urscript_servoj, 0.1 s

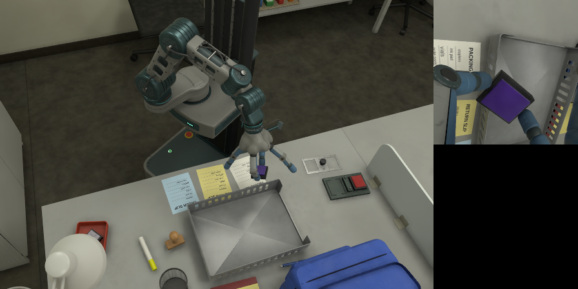R joints 9 -107 19 98 15 41 62, 224 461 147, 14 38 -91, 89 36 28, 55, tips 0 -37 157, 113 0 146, 0 37 157, -114 0 146. Torso joints 483. Base. Camera 873 777 1240, -47 -36 -81, -65 76 3
servoj([0.1527, -1.8651, 0.3263, 1.7104, 0.2551, 0.7162, 1.0751])
rq_move(168)
set_thumb([0.000, -0.037, 0.157])
set_index([0.113, 0.000, 0.146])
set_middle([0.000, 0.037, 0.157])
set_ring([-0.114, 0.000, 0.146])
set_torso([0.483])
set_base([0.000, 0.000, 0.0000])

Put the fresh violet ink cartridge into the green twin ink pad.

servoj([0.0356, -1.8084, 0.4048, 1.6014, 0.2256, 0.7519, 1.0709])
rq_move(191)
set_thumb([0.000, -0.034, 0.157])
set_index([0.114, 0.000, 0.147])
set_middle([0.000, 0.034, 0.156])
set_base([0.000, 0.000, 0.0003])
